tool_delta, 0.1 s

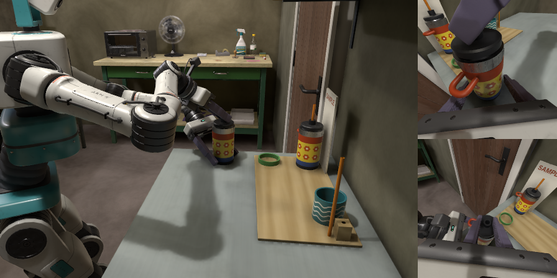R 46 323 987, 64 63 45, 57 0 -82, 32. L 51 470 981, 57 58 -59, -72 0 -70, 95. Camera 489, 0 38 93, 100 1 0

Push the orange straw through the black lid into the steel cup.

R500500498 L499500497500500500500
